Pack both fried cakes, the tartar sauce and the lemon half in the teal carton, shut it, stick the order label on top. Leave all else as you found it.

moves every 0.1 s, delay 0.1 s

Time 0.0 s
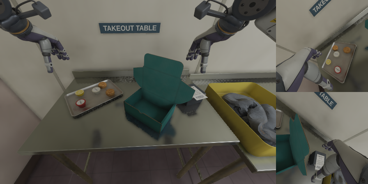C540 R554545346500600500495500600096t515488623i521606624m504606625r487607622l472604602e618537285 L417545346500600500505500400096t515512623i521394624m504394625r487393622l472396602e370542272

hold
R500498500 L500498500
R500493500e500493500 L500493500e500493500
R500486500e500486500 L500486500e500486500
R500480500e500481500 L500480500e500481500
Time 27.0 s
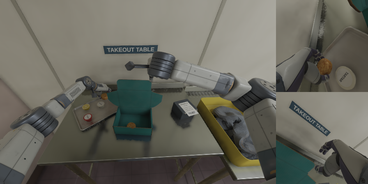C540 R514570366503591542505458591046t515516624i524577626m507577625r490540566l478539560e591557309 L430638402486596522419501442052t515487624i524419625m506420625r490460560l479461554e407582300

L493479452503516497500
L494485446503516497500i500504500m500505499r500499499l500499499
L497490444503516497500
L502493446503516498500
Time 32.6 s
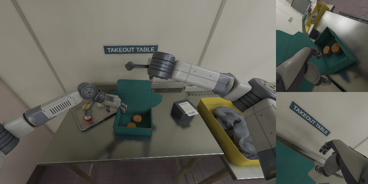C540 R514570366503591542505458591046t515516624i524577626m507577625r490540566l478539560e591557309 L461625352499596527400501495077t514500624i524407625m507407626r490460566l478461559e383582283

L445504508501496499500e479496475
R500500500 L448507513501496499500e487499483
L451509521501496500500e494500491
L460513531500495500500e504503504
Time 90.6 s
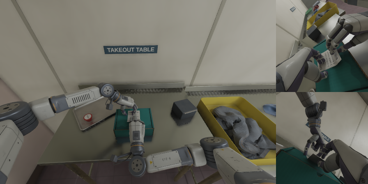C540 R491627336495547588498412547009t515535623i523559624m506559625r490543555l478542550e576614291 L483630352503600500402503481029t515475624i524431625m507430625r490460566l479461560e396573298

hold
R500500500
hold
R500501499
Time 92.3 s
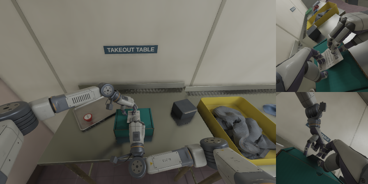C540 R491627335495547588498412547008t515535623i523559624m506559625r490543555l478542550e576615290 L483630352503600500402503481030t515475624i524431625m507430625r490460566l479461560e396572298

hold
R500500499
hold
R500500499
hold
Rt500501499
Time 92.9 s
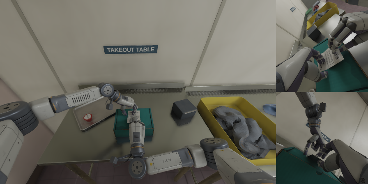C540 R491627334495547588498412547008t515535623i523559624m506559625r490543555l478542550e576615290 L483630352503600500402503481030t515476625i524431625m507430625r490460566l479461560e396572298

R500500500t500499500i500501500m500502500r500498504l501498503
Rt500497501i500502501m500503500l500499503 Lt503504500
Rt500496501i501503501r500498507l501498505
R500500498r500500504l500499503
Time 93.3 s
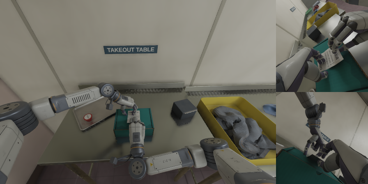C540 R491627334495547588498412547012t515534624i523560625m506561625r490541559l478541553e576615290 L483630352503600500402503481030t515476624i524431625m507430625r490460566l479461560e396573298

R500500491r500500504l501498503
R500500484i500501500r500500502l501499503e502510488 Lt503503501
R501500478r500500502e503516480
R501506477r500500502e503519475 L499506498
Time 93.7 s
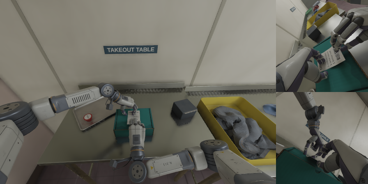C540 R491627330495547588498412547015t515532624i524562625m506562625r490541564l479539557e576617288 L483631352503600500402503481030t515476624i524431625m507431625r490460566l479461560e396573298

R500515479l500500501e500517477 L500505498499500502500
R499523486r500499501l500500501 L501504499499500506500
R497529494 L502502500499499509500
R497527500 L501501498499499510500t499500500
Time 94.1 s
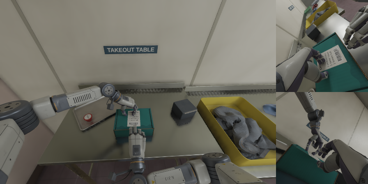C540 R491632321495547588498412547015t515532624i524562625m506562625r490541566l479539559e576624279 L484631352499600500402499481031t517478625i524431625m506431624r490460566l479461560e398571299

R498519503 L500501496499500508500t498498500i500500501
R499511503 L500502493t498497500
L500502491500500502500m500500501
R500501501 L499502491
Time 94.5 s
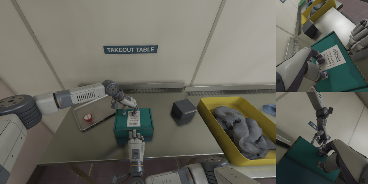C540 R490641321495547588498411547015t515532624i524562625m506562625r490540566l479539559e575626276 L484630350489599499403489481030t516476625i523432625m506431625r490460566l479461560e400568301

L500502491i500498500
Ri500501501 L500503491
L500502491i500498500m500499500e497496499
L500502491
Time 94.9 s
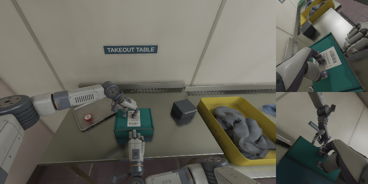C540 R490641322495547588498412547015t515532624i524561625m506562625r490540566l479539559e575626276 L484630347488599500403488480029t516476625i523431625m506432625r490460566l479461560e399567300

L500502491i501498500
L500502491
Ri500502500 L500502492i501498501
L500502492
